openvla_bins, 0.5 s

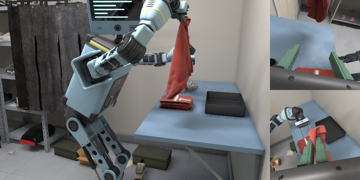R 242 -358 1274, 48 34 81, 83 13 -55, 7. L 316 -134 1606, -28 71 -65, -94 -8 33, 70. Base. Camera 1361, 0 -97 -25

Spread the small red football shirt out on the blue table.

120 136 130 128 84 118 10 122 140 126 125 131 130 145 128 128 128
